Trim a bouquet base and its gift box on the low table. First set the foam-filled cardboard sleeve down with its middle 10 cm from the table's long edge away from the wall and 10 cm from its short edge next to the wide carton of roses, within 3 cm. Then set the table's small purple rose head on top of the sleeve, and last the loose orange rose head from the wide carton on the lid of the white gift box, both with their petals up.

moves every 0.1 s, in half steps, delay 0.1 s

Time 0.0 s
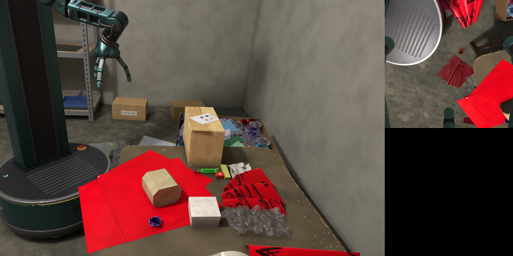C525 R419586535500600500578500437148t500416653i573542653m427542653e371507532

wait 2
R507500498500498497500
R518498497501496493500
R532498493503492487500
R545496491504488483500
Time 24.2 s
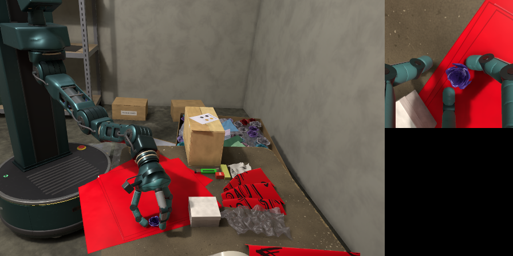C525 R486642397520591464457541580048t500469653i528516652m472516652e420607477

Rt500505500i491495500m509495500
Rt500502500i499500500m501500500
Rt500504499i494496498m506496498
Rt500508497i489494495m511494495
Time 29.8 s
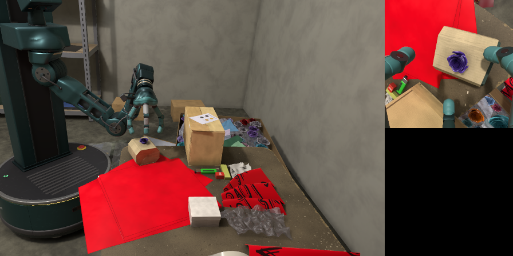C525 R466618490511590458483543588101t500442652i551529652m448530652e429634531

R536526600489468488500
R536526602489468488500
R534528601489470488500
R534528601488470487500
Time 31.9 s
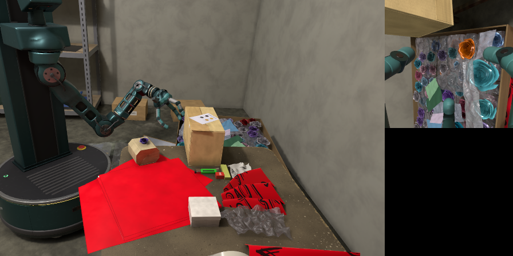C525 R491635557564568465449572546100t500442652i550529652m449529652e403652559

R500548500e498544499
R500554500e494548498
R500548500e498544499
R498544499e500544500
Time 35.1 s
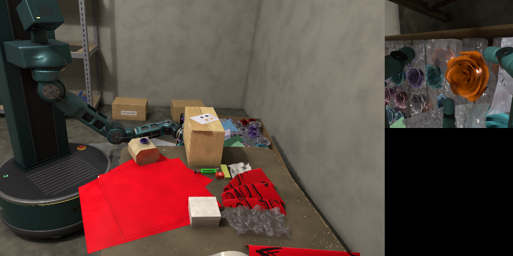C525 R526686547556573462440568543100t500442652i550529652m449529652e420658554

R508524499
R504516498
hold
hold
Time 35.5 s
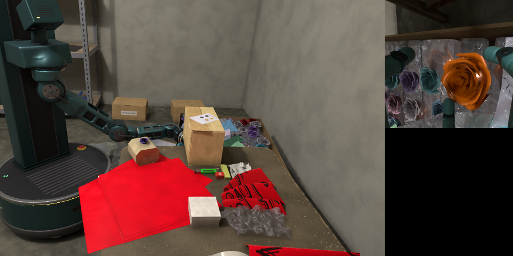C525 R527690546556573460440568542100t500442652i550529652m449529652e422654555

hold
Ri496498500m504498500
Rm503498500
hold
Ri498499501m502499501
Ri498499501
hold
Ri497498500m502499501
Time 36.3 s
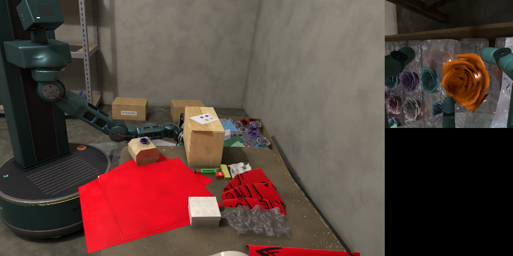C525 R527690546556573461440568542095t500442652i548527653m452528653e422654555

hold
Rm502499500
hold
Ri498499500
hold
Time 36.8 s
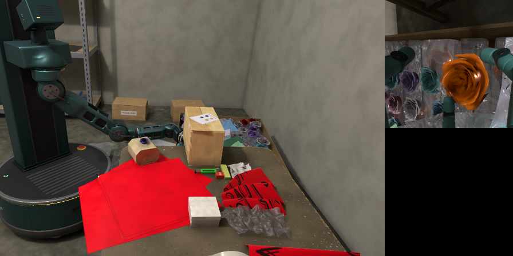C525 R527690546556573461440568542095t500442652i547527653m452527653e422654555

R500498500
R501486496504498498500
R501472493510496495500
R492464493512496492500
R484462500512494492500
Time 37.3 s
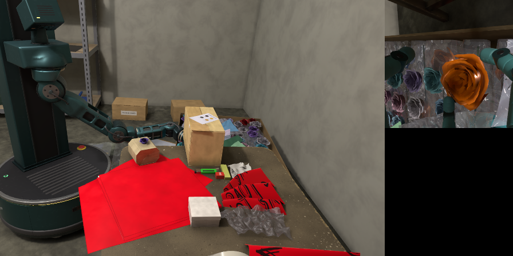C525 R527687546557574464441568543094t500442652i547527653m453527653e421656553

R487476500508496494500
R496490499
hold
hold
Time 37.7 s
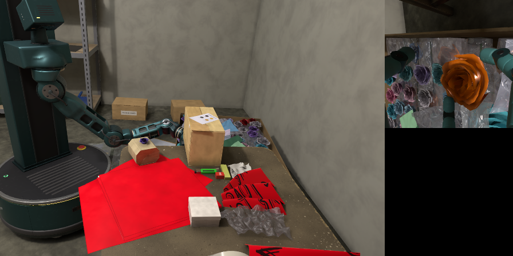C525 R525682546561573469442568546094t500442652i546527653m453527653e417661551

R476494500
R450488499
R421484500m502499500
R406478501
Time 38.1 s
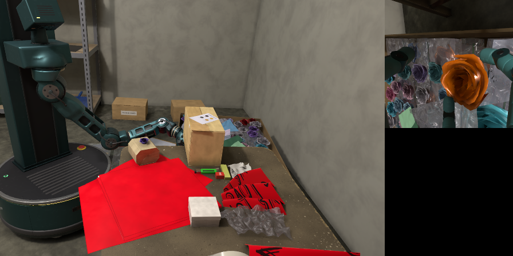C525 R519681545561573469443568546094t500442652i546527653m453527653e414664551

R395472502499504502500
R397462503499510502500
R401448507500522500500
R407438510500534500500
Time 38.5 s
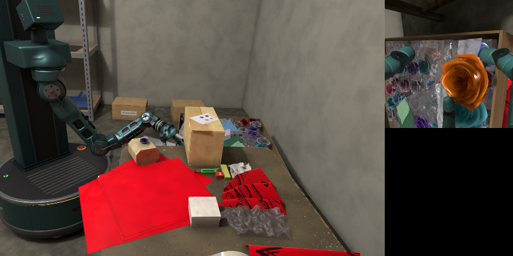C525 R498674546560573467444568548094t500442652i546527653m453527653e400673550

R410430512500540503500
R414428510500540503500
R422426504500542500500
R435426496500542500500
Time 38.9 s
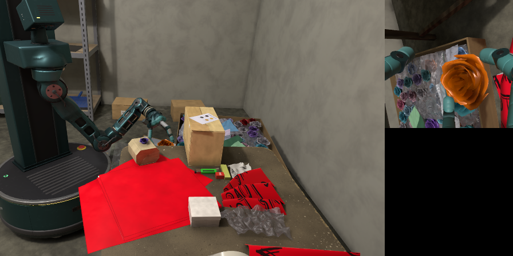C525 R479660548549573453459567561094t500442652i546527653m453527653e400671557

R451424484499536502500
R465422470499530502500
R484418452499520502500
R500414436500512500500
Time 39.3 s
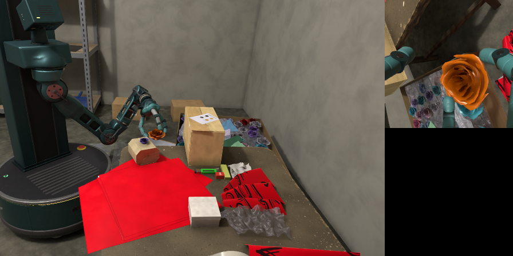C525 R470645543537573443474568569094t500442652i546527653m453527653e406665564

R516416424500506500500
R527422420500504500500
R534426418500504500500
R535426419498504499500
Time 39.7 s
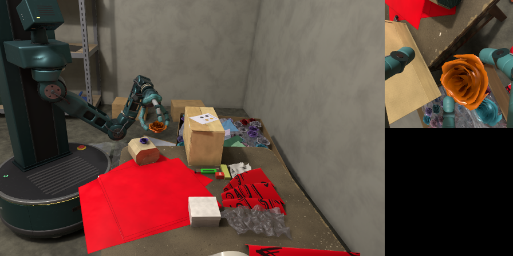C525 R473628528534573441477567570093t500442652i546527653m453527653e418656561

R535426419498504499500
R535428419498504499500
R535428419
R535428419500504500500
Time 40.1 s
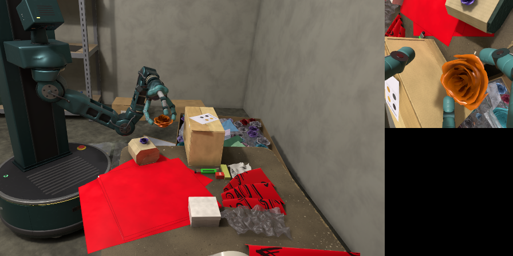C525 R480613511532573440479567571093t500442652i546527653m453527653e431645553

R538432416
R541438413498504499500
R546450410
R550462408
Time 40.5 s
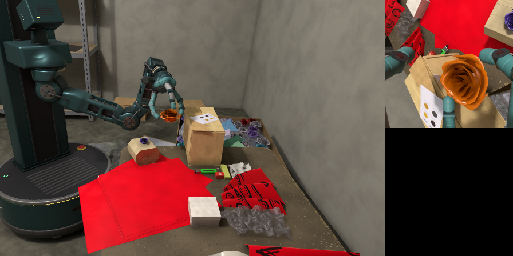C525 R488599493530573439481567571093t500442652i546527653m453527653e440631541

R556476405500494500500
R560488404499488502500
R561502405497486503500
R564514407496484502500
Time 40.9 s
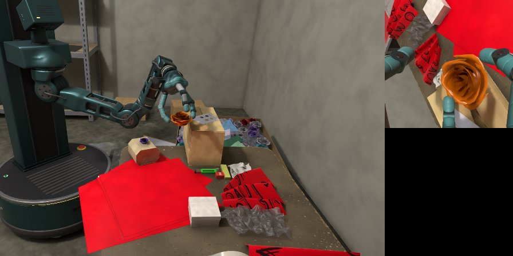C525 R500595474532573440477567570093t500442652i546527653m453527653e443622526

R564522410497484500500
R564530410497484500500
R559534408497484500500
R551538407497484503500
